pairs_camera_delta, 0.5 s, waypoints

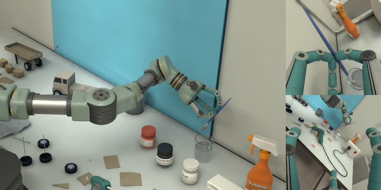R -223 319 1123, 42 -38 82, 90 9 -42, 142, tips 0 -82 147, 71 41 147, -71 41 147. L 249 59 1585, 77 63 -13, -55 56 -62, 4, tips 0 13 133, 7 -6 132, -6 -6 133. Camera 1802, 3 -87 -50

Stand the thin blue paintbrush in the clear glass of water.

R: position x=+0 y=+0 z=+0 | L: position x=+6 y=+7 z=-7 rotation rx=-2.5 ry=+1.2 rz=-2.3 grip=-4 thumb thumb_x=+0 thumb_y=-7 thumb_z=-5 index index_x=+0 index_y=+5 index_z=-1 middle middle_x=+1 middle_y=+6 middle_z=-3
